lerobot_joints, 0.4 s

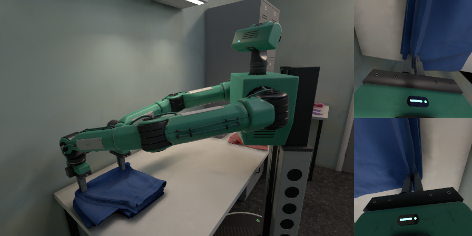R joints 82 -11 -95 39 -92 81 -8, 708 117 76, 0 1 -100, 85 -52 0, 8. L joints 84 20 -100 37 96 -78 -105, 810 287 78, 0 0 -100, -85 52 0, 8. Torso joints 642. Base. Camera 314 909 572, 12 -95 -29, -99 -12 -4
{"right_j1.pos": 81.7, "right_j2.pos": -10.7, "right_j3.pos": -95.2, "right_j4.pos": 39.4, "right_j5.pos": -92.3, "right_j6.pos": 80.9, "right_j7.pos": -7.9, "right_grip.pos": 8, "left_j1.pos": 84.4, "left_j2.pos": 20.4, "left_j3.pos": -100.0, "left_j4.pos": 37.3, "left_j5.pos": 96.2, "left_j6.pos": -78.2, "left_j7.pos": -104.8, "left_grip.pos": 7, "t1.pos": 642.2, "forward.pos": 0.0, "left.pos": 0.0, "turn_left.pos": 0.0}

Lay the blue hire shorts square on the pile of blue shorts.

{"right_j1.pos": 81.3, "right_j2.pos": -12.6, "right_j3.pos": -95.4, "right_j4.pos": 34.9, "right_j5.pos": -92.2, "right_j6.pos": 81.0, "right_j7.pos": -10.4, "right_grip.pos": 5, "left_j1.pos": 83.7, "left_j2.pos": 17.9, "left_j3.pos": -99.5, "left_j4.pos": 32.3, "left_j5.pos": 96.2, "left_j6.pos": -78.2, "left_j7.pos": -107.1, "left_grip.pos": 5, "t1.pos": 642.2, "forward.pos": -0.1, "left.pos": -0.1, "turn_left.pos": 0.0}
